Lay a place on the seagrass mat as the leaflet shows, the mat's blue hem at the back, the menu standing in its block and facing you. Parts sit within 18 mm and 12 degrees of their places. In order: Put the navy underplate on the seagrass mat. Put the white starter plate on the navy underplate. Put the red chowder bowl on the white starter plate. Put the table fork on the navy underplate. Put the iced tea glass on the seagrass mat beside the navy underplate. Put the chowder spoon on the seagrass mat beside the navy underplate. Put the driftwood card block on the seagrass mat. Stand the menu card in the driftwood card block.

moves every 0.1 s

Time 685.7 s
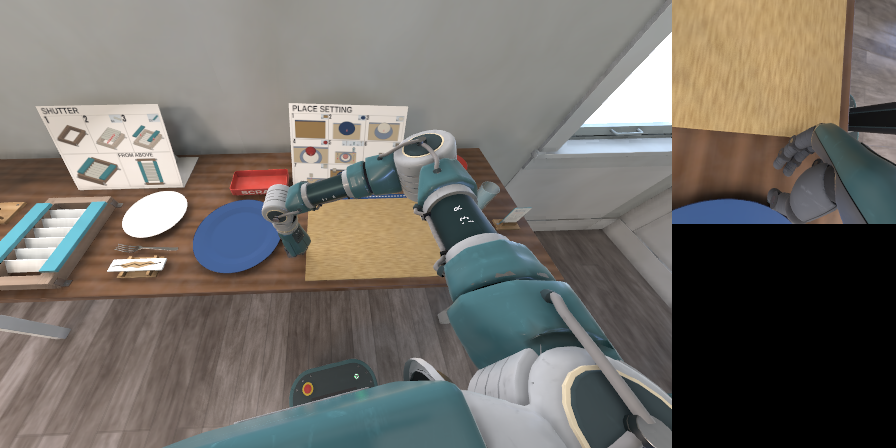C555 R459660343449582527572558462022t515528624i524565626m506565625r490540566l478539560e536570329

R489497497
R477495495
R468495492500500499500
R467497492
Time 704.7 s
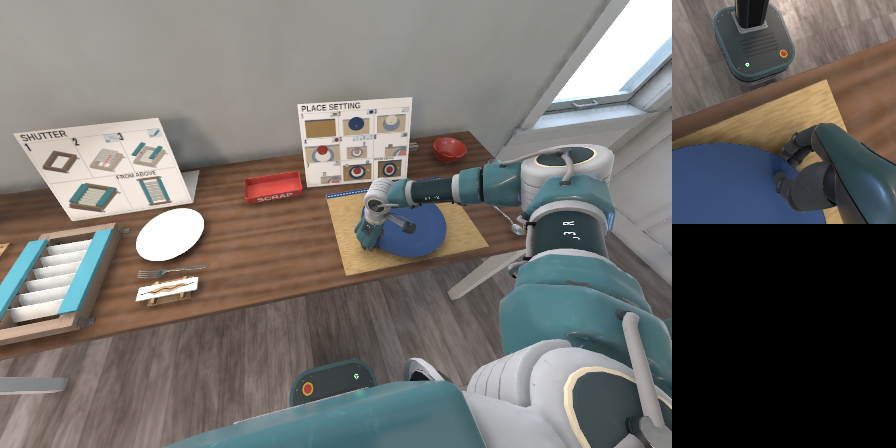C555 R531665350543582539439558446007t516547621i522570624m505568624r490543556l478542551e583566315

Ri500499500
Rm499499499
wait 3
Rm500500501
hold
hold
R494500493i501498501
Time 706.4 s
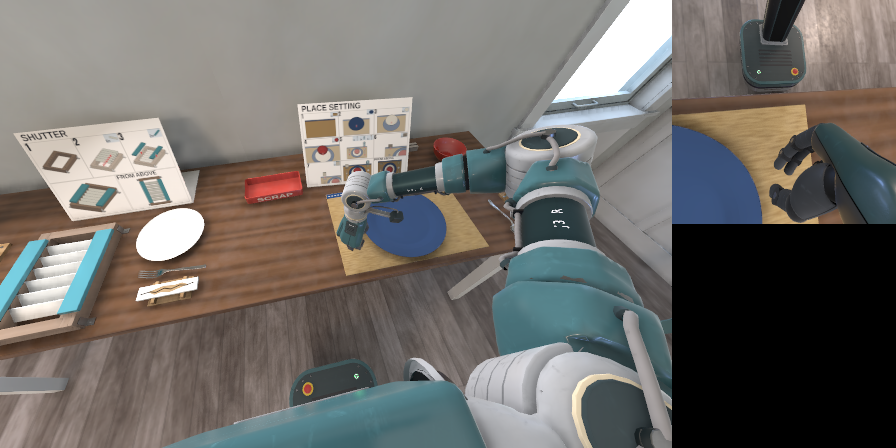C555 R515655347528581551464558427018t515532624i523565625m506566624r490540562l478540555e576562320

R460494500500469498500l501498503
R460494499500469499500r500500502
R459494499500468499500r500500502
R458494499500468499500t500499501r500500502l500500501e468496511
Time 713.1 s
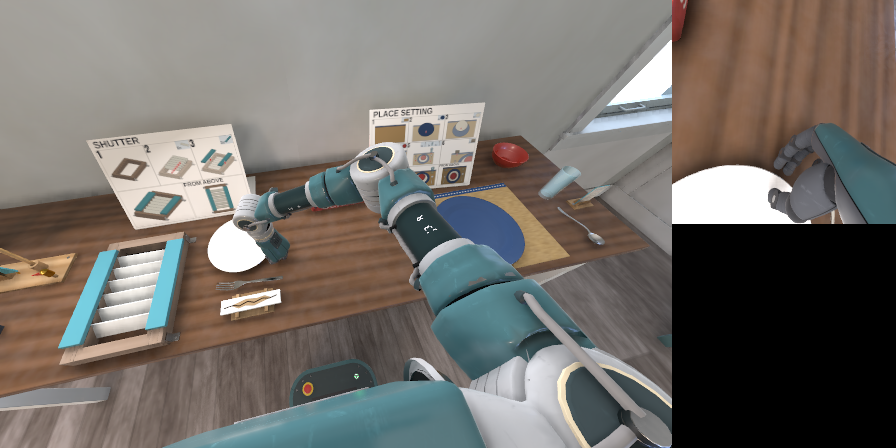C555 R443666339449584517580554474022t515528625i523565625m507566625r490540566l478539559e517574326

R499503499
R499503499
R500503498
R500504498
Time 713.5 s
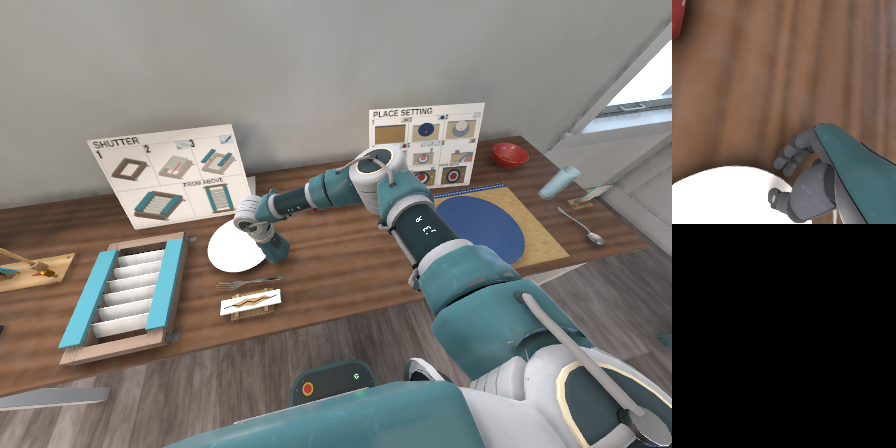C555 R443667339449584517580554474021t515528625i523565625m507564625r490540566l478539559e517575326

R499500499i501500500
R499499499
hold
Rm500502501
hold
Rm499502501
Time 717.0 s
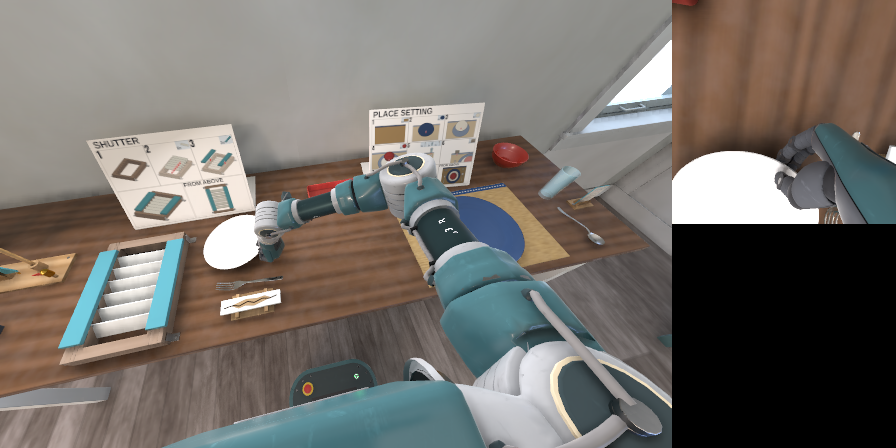C555 R434661342422557526554582482000t516549621i524562625m506561624r490541557l479540552e531580326

R492475501
R486463503500500497500
R482458505498499492500r499501499l500501499
R477456507496500487500
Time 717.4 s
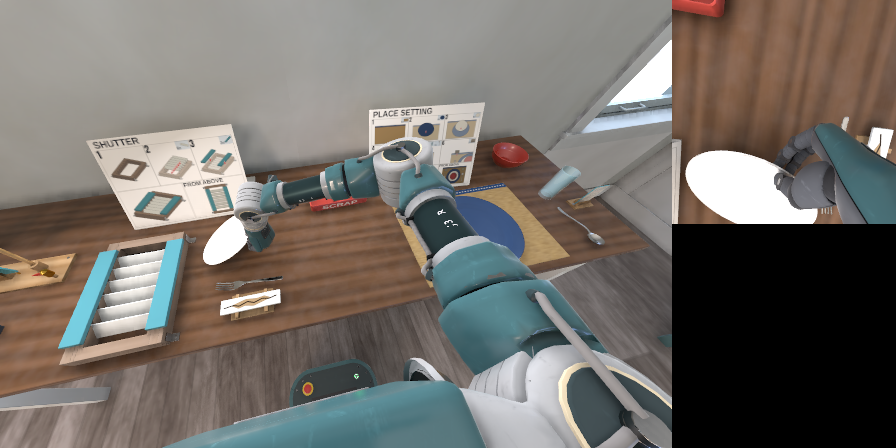C555 R430649343424560525558580482000t516547622i524561624m506561624r490541557l478541551e526573328

R479457506495500484500
R487456504496502488500t504528483r500501499
R501455503498504494500
R524463507501511498500
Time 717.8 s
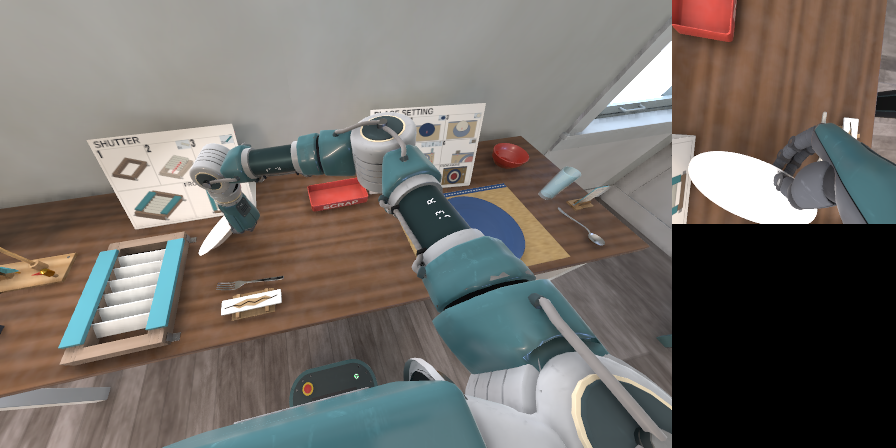C555 R427630346437574523570567475000t516546622i524561624m506561624r490543556l478542551e516562327

R543474512503518500500
R553484515504523501500
R554487516504524501500e543484504
R553489515504524500500
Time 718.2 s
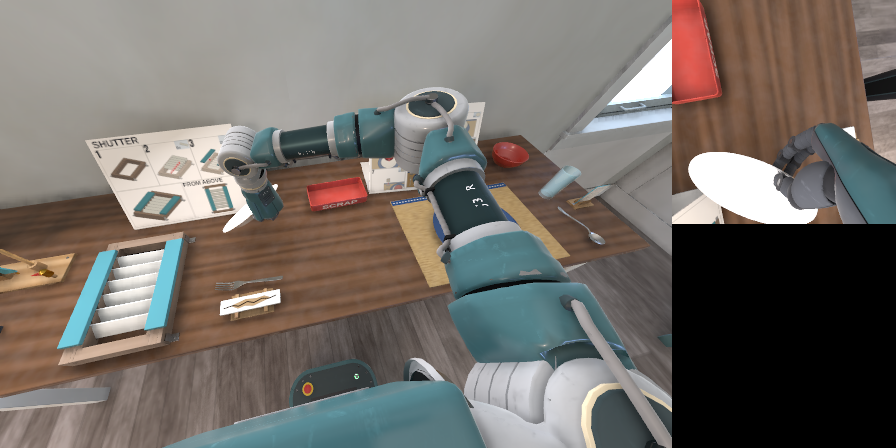C555 R447623353448573545559569458000t516546622i524560624m506561624r490543556l478542551e531553329

R552489514504523500500
R552490513504523500500
R553491512504523501500
R554493510504523500500
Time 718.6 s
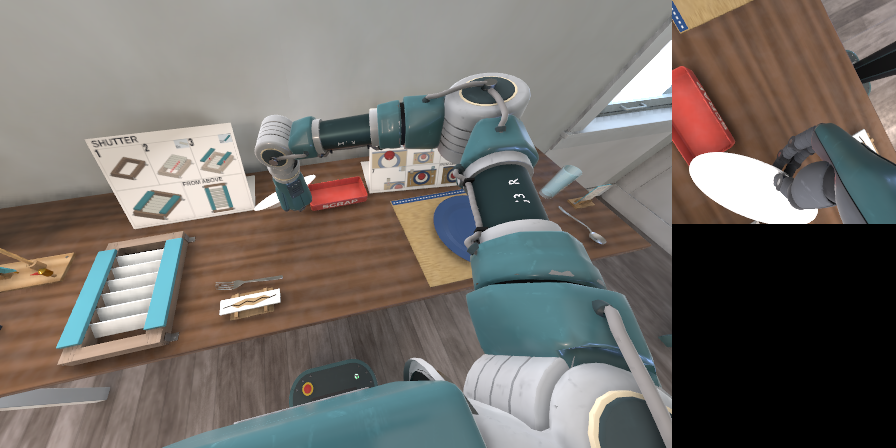C555 R470619360465570563544571445000t516546622i524560624m506561624r490543556l478542551e547549328

R554493509504523500500
R554495508504523500500
R554496507504523500500
R555497506504522500500e535497488
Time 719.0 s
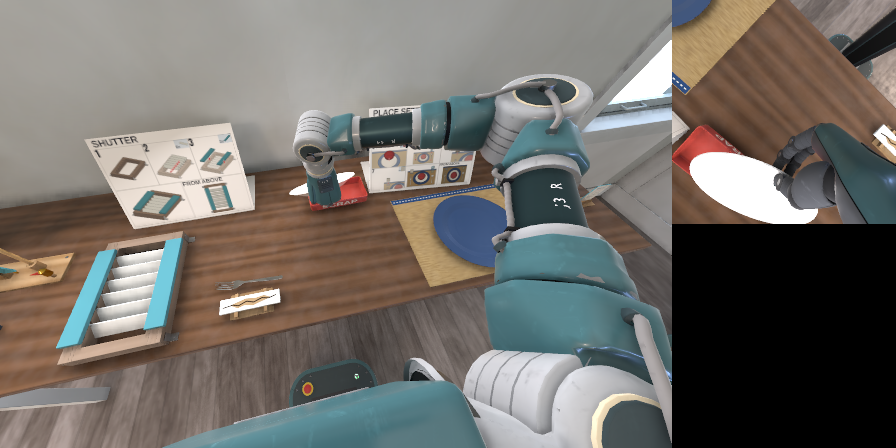C555 R493618364488567573525574437000t516546622i524560624m506561624r490543556l478542551e562548325

R554496506504522500500e536497486
R555496505505522500500e533498485
R555497504505523500500e533499483
R555497502504523499500
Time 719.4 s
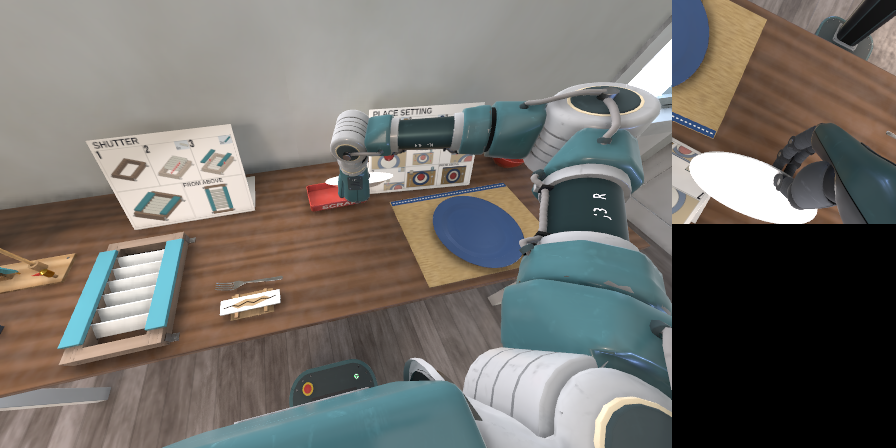C555 R516618367512563577505577436000t516546622i524560624m506561624r490543556l478542551e576548319

R555497501504523499500t504529482i497487495m500487494
R554496500504523500500
R555496499505523500500
R555498497505523500500
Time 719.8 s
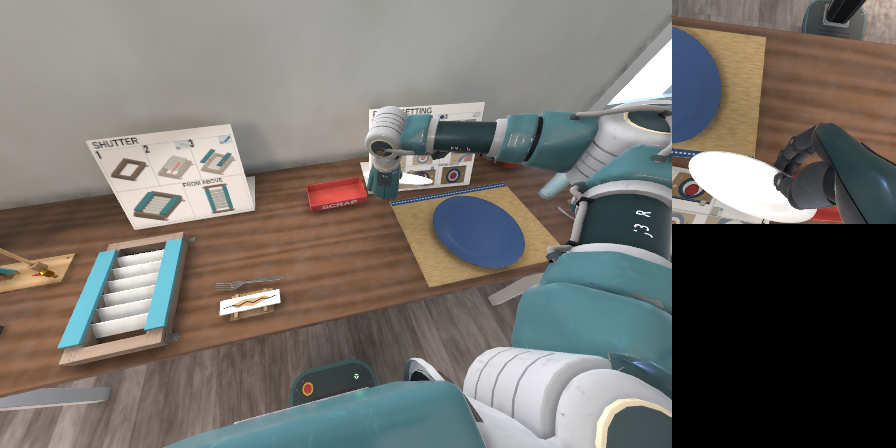C555 R539617367536559572485580441000t516546622i523561624m506562624r490543556l478542551e589549310

R555500496504524499500e525502478
R555503496504524499500
R554505495504525499500
R554509493505525499500
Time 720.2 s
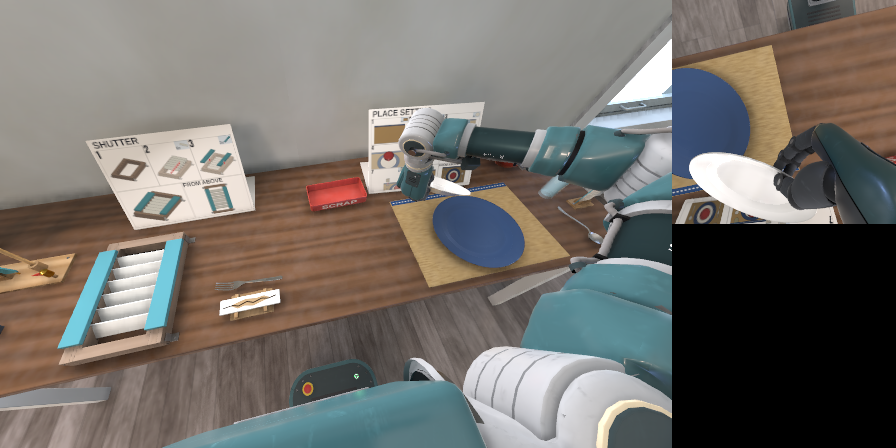C555 R560618366556557560470582452000t516546622i523561624m506562624r490543556l478542551e598551301

R554511492505526499500
R553514491505526499500
R552516491505526499500e512506484
R550520491504526499500
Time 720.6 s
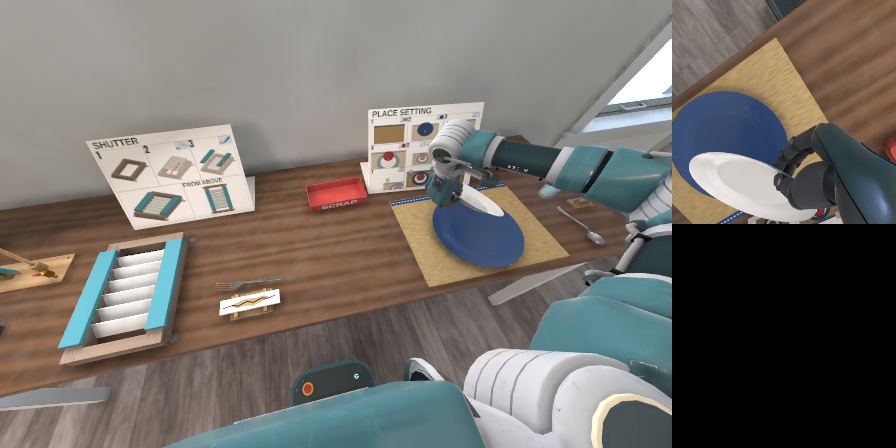C555 R583624362575553539456585470000t516546622i523561624m506562624r490543556l478542551e605554294

R547522491504524499500
R537525492504519499500
R526526494503513499500
R512520497502507499500
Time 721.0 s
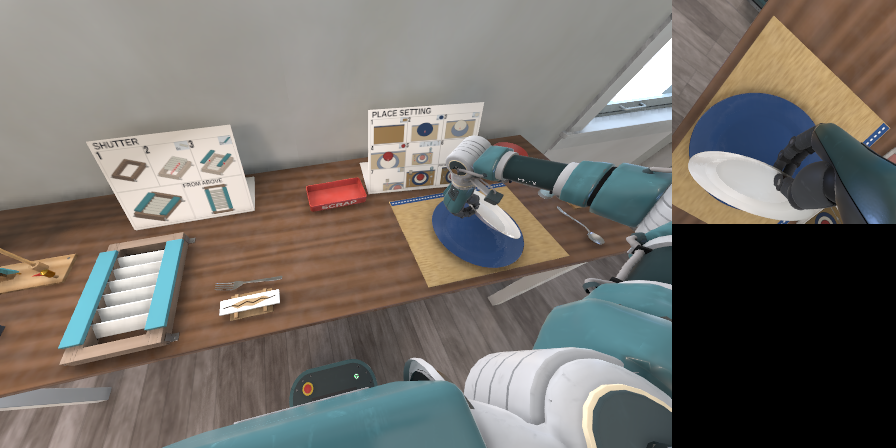C555 R600636358584552518450586488000t515546622i523561624m507562624r490543556l478542551e607557290

R504513498
R499505499
hold
hold
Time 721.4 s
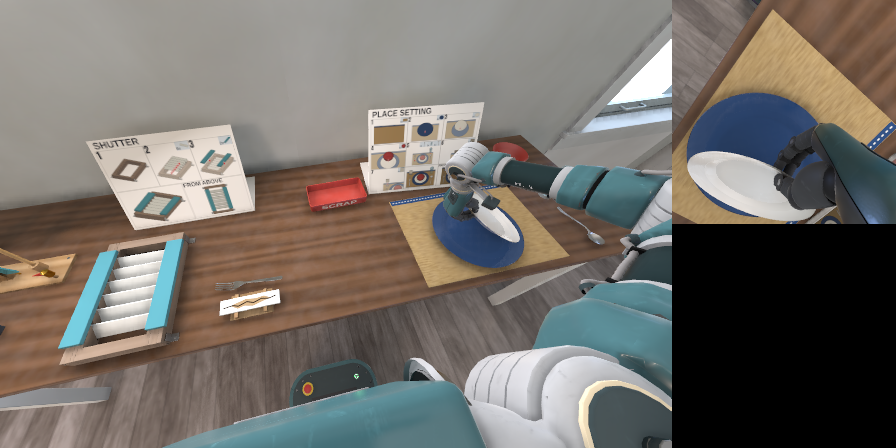C555 R600638358584551518450586489000t515546622i523561624m507562624r490543556l478542551e607558291

hold
hold
hold
R498498499i499488496
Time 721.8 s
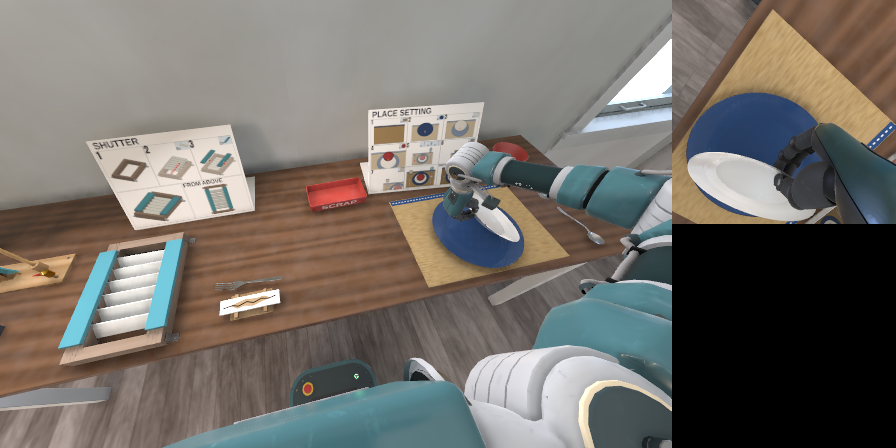C555 R600638358584551518450586489000t515546622i523561624m507562624r490543556l478542551e607558291

hold
hold
hold
R501507499
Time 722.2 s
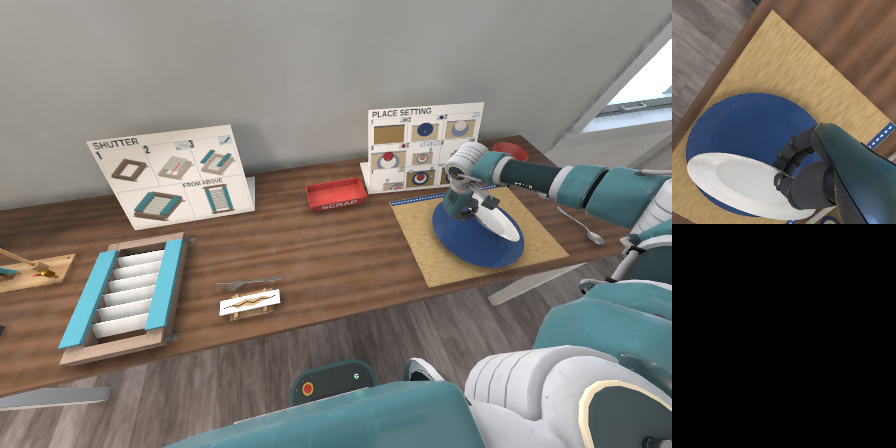C555 R600638359584552518450586489000t515547622i524561624m507562624r490543556l478542551e606558291

R503516499
R502520499
R499519498
R493521497500500501500
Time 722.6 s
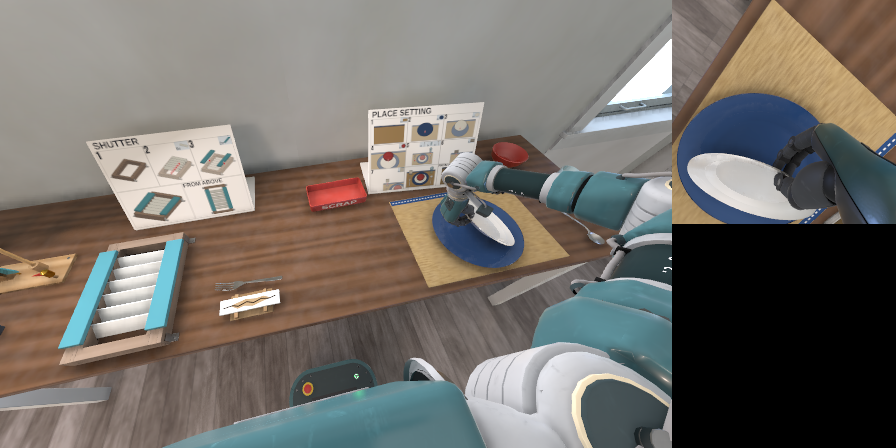C555 R601647358584551518450586489000t516547622i524561624m507562624r490543556l478542551e605561293

R489525496500500502500e492505511
R488525497499500504500
R491521498499500505500t503522488i498490497m499489496
R495515498498500508500t501507497i499496499m500497499
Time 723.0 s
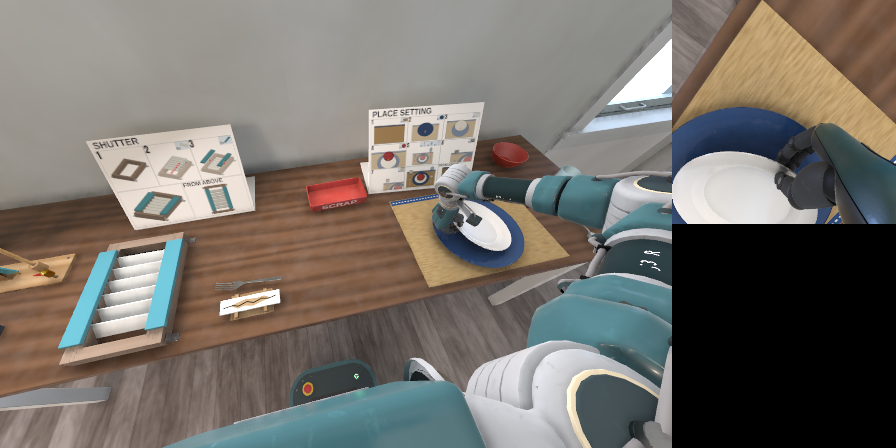C555 R597657358581557517444582488000t516548621i524562625m507562624r490543556l478542551e603563296

R498508498498500510500t500499500i500500499m500501500
R501504498498500511500t500497501i500500499m500502500
R501503499498500512500i500501500m500502500
R501503499498500512500t500497500i500501500m500502500
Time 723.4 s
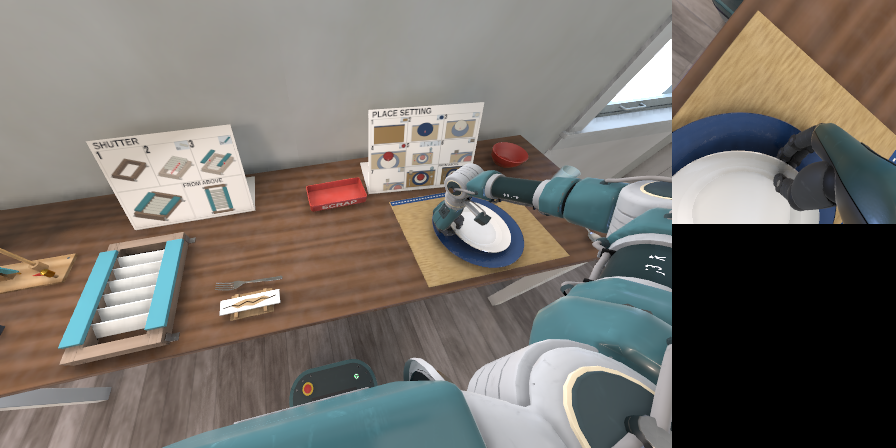C555 R597660358570570515432572486003t516546622i524564625m507565624r490543556l478542551e604564295

R501503499498499512500t499492501i500504500m500505500r500499502l500499501
R501502499498499512500t499486501i500505500m500506500r500497503
R501502499498500512500t499487502i499505500m499506501r500498506l501498505
R501502499497500512500t500490501i499503500m499504501r500499504l501499504
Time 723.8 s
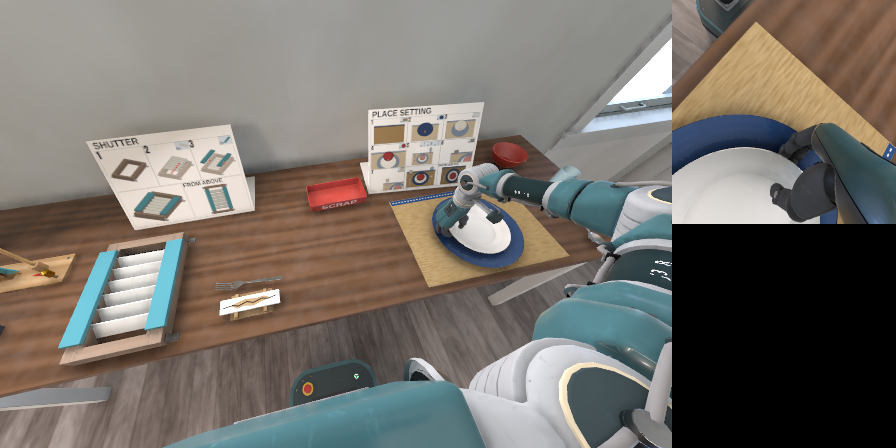C555 R597662358558581513421559483023t515533624i524571625m506571625r490540560l478540554e605564292

R500502499497500511500t500495501m499503501r500500503
R500502499497500511500r500501504l500500502
R500503499498500511500r500500504
R500503498498500510500t500499500i500499500l500500502
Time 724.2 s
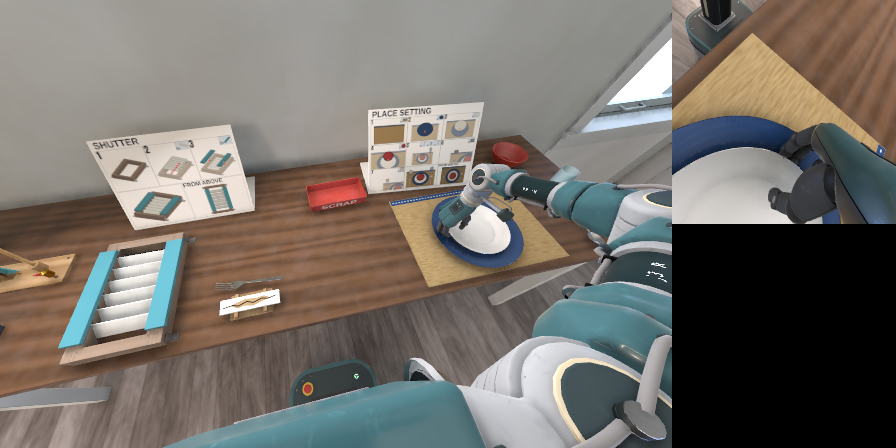C555 R597663358544589510413545481027t515529624i524572625m506571625r490540565l478540557e605566292

R500502498498500508500i500498500m500502500r500500502
R499501498499500505500l500500502
Ri500497500
R499500499m501503501
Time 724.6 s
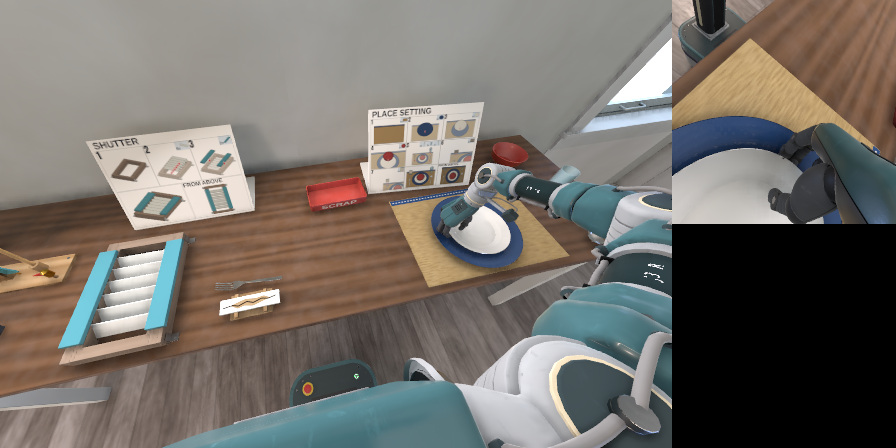C555 R597664358538592509410539481027t515528624i524571625m506570625r490540566l478540559e605567292

Rl501500501
hold
hold
Ri499498500m500503501
hold
hold
Rm500503501
hold
Ri501498499
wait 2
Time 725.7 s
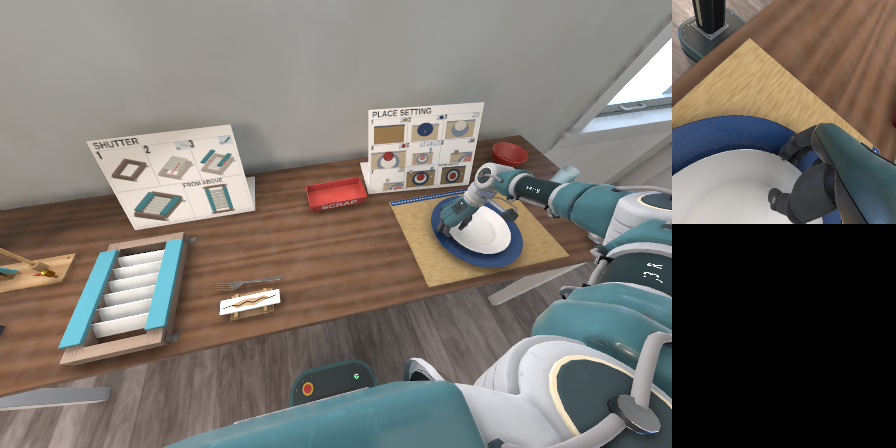C555 R597664358538592509410539481026t515528624i524569625m506571625r490540566l479539559e605567293

hold
Ri499500500
hold
Rm500502501
hold
Ri501500500
R500500498
hold
Rm500502500
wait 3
Ri499499500
hold
Ri499498500
hold
Ri500498500
hold
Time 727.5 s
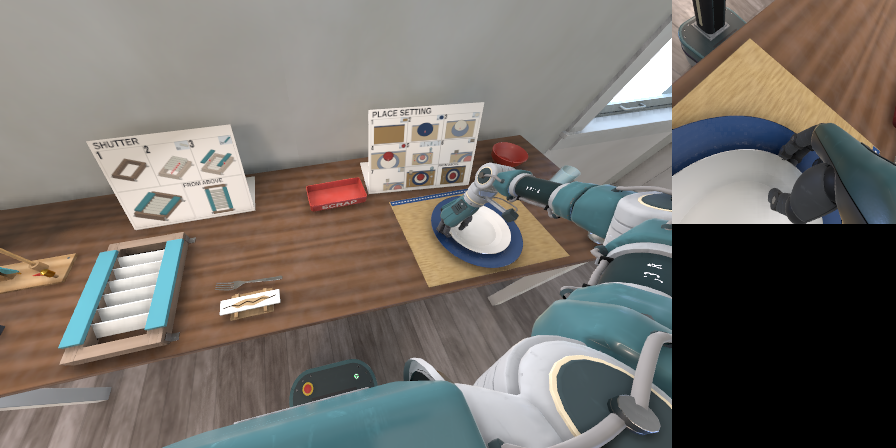C555 R597664358538592509410539481027t515528624i523570626m506571625r490540566l479539559e605567292

hold
hold
R492498497
R486495496499500499500
R485486496
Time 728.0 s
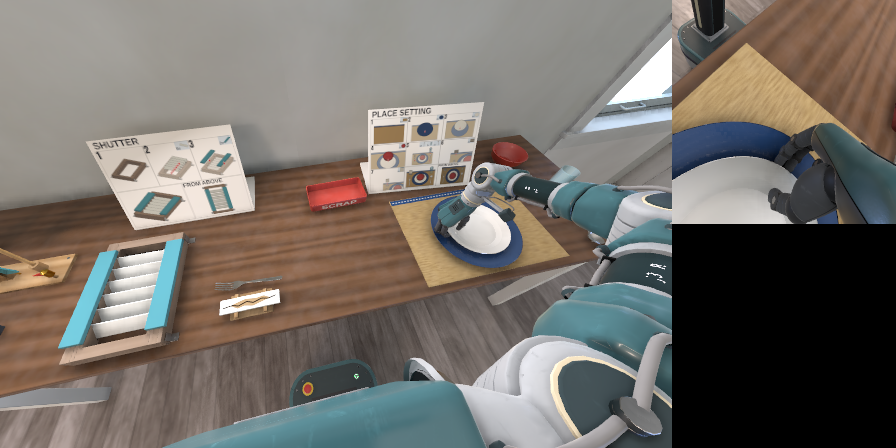C555 R594663357538592508410539481026t515528624i523569626m506571625r490540566l479539559e605567292

R488479497500499499500t500497501i500502500m500506501
R484475500501494499500t500497500i500502500m500502500
R474477502501489499500i501500500m500498500
R459483506501482499500i500498500m500495499
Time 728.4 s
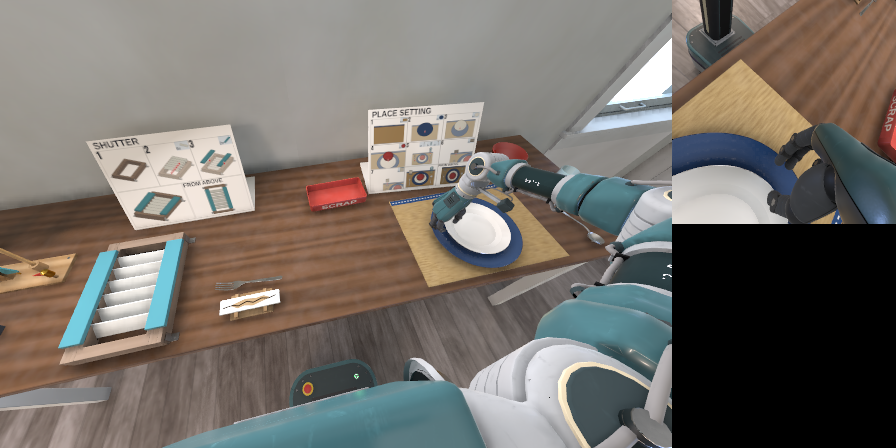C555 R586654358539591513413541472031t514526624i524570626m506573626r490540566l479539559e606564291

R449489508502477498500m500495499e486496521
R444492509502474498500m500496500
R444492509503474498500m500498500
R445493509502474498500
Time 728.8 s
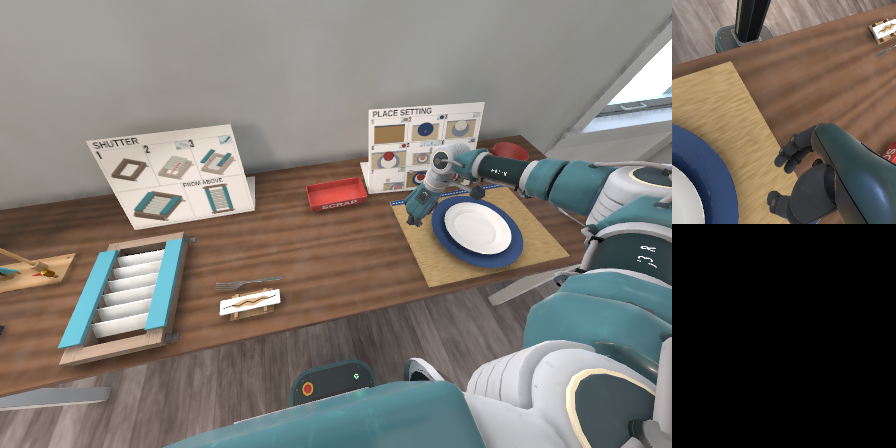C555 R564650362533590529429544445028t514526624i524568626m506569625r490540566l479539559e600562299

R445493509503474498500
R445493510503475498500
R445493511503475498500
R445493512502476498500
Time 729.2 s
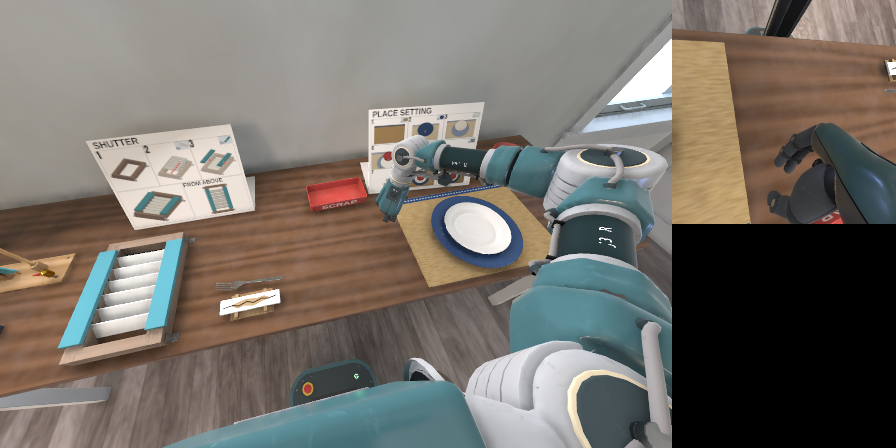C555 R541648367523588542454548425028t514525624i524568626m506568625r490540566l479539559e590563310

R446492512502476498500e462498528
R447492513503476498500
R448492513503476498500
R453494511503479498500
